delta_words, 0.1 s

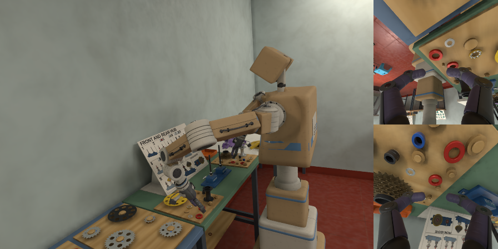R 252 577 1507, -43 90 5, -11 0 -99, 39, tips 0 -28 130, 0 27 131. L -5 577 922, 38 90 21, -48 -1 88, 39, tips 0 28 130, 0 -27 130. Base. Camera 1426, -2 20 98, 99 11 0

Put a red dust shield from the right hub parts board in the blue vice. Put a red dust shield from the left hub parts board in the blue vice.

R right 1 away 1 open 1t500500500i500500500 L right 0 open 1t500500500i500500500
